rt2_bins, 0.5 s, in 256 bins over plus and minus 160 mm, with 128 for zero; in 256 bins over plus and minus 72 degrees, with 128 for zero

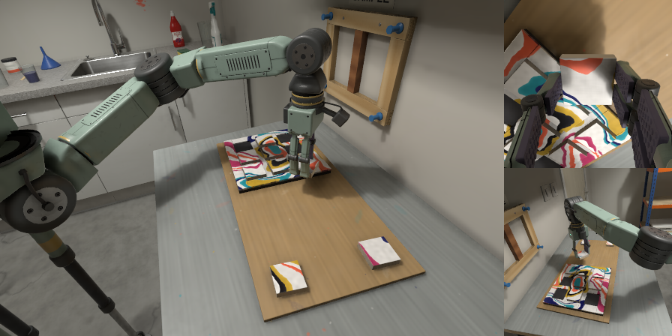R 778 -32 89, 0 0 -100, -74 -67 0, 53. Base. Camera 525 -485 459, 21 78 -60, 94 -32 -8

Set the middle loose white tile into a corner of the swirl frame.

0 151 219 128 128 128 86 162 128 128 128
